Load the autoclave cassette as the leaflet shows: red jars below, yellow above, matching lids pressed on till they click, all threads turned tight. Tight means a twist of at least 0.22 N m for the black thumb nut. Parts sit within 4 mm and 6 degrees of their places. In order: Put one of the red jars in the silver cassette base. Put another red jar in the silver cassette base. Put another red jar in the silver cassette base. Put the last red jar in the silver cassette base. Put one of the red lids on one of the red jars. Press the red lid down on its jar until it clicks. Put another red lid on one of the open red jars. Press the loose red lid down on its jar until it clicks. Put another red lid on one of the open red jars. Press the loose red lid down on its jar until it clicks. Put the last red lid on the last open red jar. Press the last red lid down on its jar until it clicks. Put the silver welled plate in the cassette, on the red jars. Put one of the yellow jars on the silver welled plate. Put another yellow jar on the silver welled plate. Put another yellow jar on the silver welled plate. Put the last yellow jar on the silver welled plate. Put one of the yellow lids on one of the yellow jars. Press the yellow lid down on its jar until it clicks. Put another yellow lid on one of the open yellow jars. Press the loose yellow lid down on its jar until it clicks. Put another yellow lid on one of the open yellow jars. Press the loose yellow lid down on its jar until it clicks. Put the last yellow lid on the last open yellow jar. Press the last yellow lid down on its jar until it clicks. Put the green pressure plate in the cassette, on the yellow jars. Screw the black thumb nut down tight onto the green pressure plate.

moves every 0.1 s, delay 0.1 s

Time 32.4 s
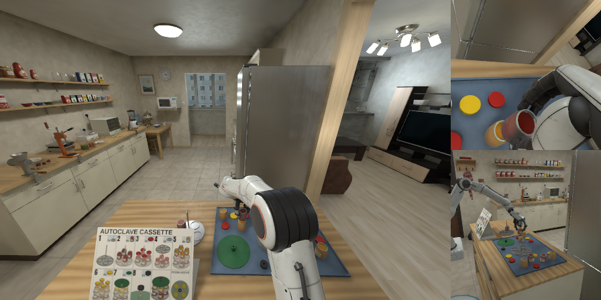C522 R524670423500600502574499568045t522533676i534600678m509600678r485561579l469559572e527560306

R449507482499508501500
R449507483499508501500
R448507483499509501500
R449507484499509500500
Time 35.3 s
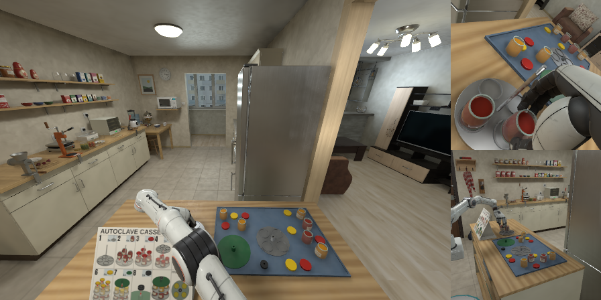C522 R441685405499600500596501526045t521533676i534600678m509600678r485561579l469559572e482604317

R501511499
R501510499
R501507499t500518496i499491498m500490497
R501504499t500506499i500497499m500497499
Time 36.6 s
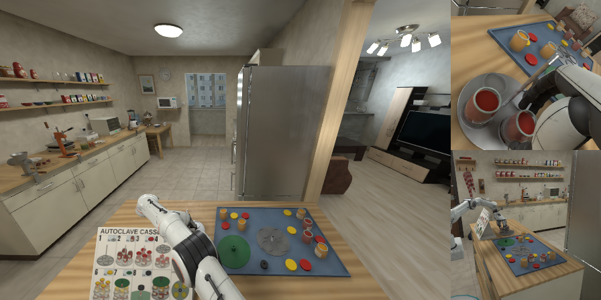C522 R440692405499600500596501526058t521527676i534606678m509606678r486559583l469557575e481607318

R504471499r500500503l501499506
R508458498
R520454498r500500503
R535461498500499500500r500500503l501500501
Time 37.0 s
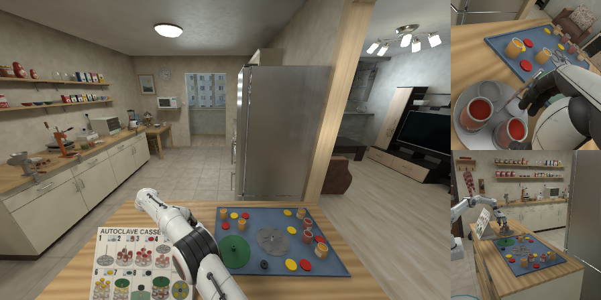C522 R442680405499600500596501526059t521526676i534606678m509606678r486558589l469556583e483601317

R547473499r500500503
R553483499499499500500r500500503
R556493499499499499500
R557497499500499499500
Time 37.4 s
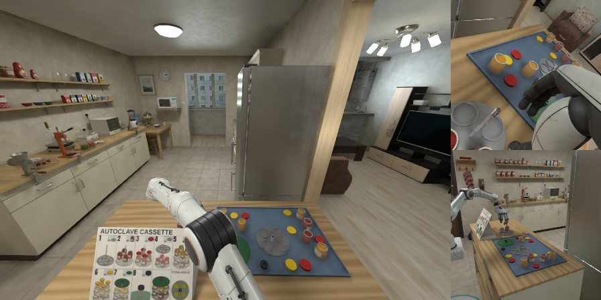C522 R459668405498600500596502528059t521526676i534606678m509606678r486558593l470555584e494581312

R556500498500499499500
R556501498500499499500
R556502499500499499500
R556502499500499499500
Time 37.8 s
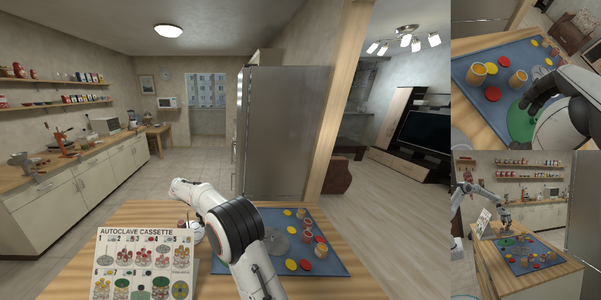C522 R484668404499600500595501530059t521526676i534606678m509606678r486558594l470555584e507568308

R556502499500499499500
R557502499500499499500
R556502499501499499500
R555502499501499499500
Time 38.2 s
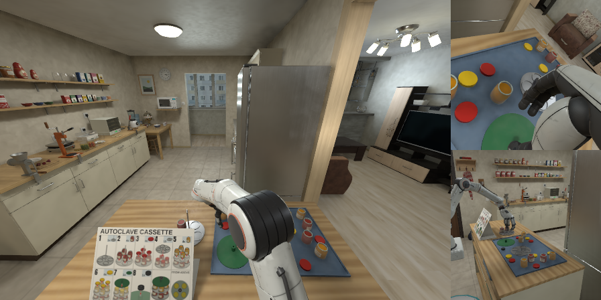C522 R508670404499600500595501532059t521526676i534606678m509606678r486558594l470555584e518561304

R556502499500499499500
R556502500500499499500
R556502499501499499500
R556502499501499499500
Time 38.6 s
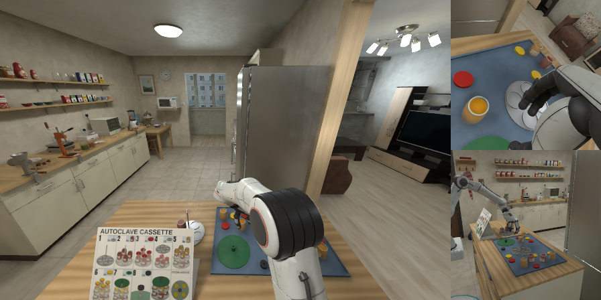C522 R532671404499600500594501534059t521526676i534606678m509606678r486558594l470555584e527557301

R556502499500499499500
R556502500500499499500
R556502500501499499500
R556502499501499499500
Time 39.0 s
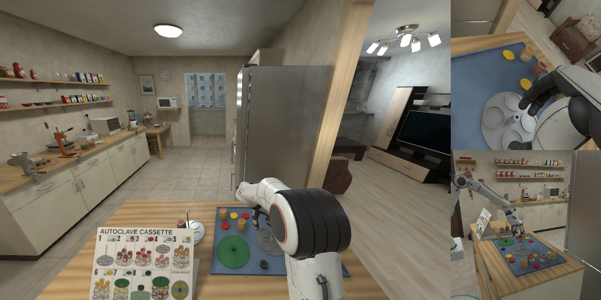C522 R556673404499600500593501536059t521526676i534606678m509606678r486558594l470555584e536555299

R556502499501499499500
R556501500501499499500
R555501500
R555502500501499499500
